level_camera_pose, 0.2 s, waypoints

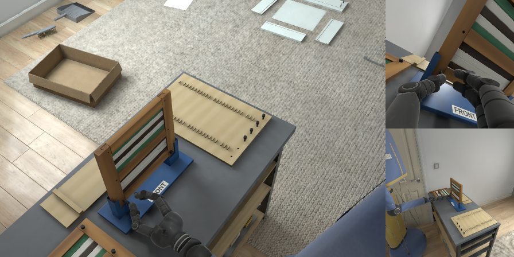R -198 1102 631, -72 0 69, 62 -46 64, 15, tips 0 -19 177, 15 18 178, -15 18 178. Base. Camera 1189, -2 76 65, 100 2 0
R451775408428500569562454564015t500500500i500500500m500500500 B500500500

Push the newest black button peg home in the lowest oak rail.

R449775408428500569562454564015t500500499
